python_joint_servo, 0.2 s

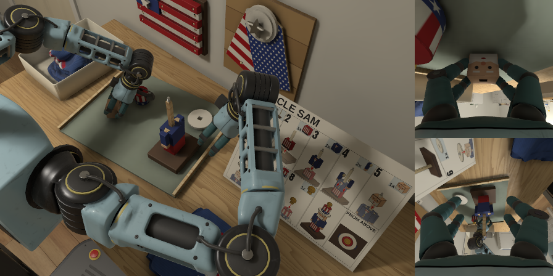R joints 80 86 -69 117 -69 85 42, 402 -298 240, 6 36 -93, -99 17 0, 76, tips 19 -46 131, 19 46 131, -19 46 131, -19 -47 131. L joints 88 7 -119 68 -82 94 -93, 455 129 41, -25 47 -85, -88 -47 0, 41, tips 19 28 130, 19 -30 131, -19 -29 131, -19 28 131. Torso joints 701. Base. Camera -70 -560 935, 51 32 -80, 53 -85 -1
right.servo_j([1.392, 1.510, -1.203, 2.050, -1.211, 1.490, 0.726])
right.gripper.move(0.076)
right.move_thumb(0.019, -0.046, 0.131)
right.move_index(0.019, 0.046, 0.131)
right.move_middle(-0.019, 0.046, 0.131)
right.move_ring(-0.019, -0.047, 0.131)
left.servo_j([1.533, 0.130, -2.069, 1.193, -1.437, 1.644, -1.615])
left.gripper.move(0.041)
left.move_thumb(0.019, 0.028, 0.130)
left.move_index(0.019, -0.030, 0.131)
left.move_middle(-0.019, -0.029, 0.131)
left.move_ring(-0.019, 0.028, 0.131)
torso.move(0.701)
base.move(0.000, 0.000, 0.000)

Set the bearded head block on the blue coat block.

right.move_ring(-0.019, -0.046, 0.131)
left.servo_j([1.546, 0.134, -2.062, 1.205, -1.428, 1.656, -1.608])
left.gripper.move(0.026)
left.move_thumb(0.019, 0.001, 0.120)
left.move_index(0.019, 0.013, 0.110)
left.move_middle(-0.019, 0.012, 0.111)
left.move_ring(-0.019, -0.012, 0.111)
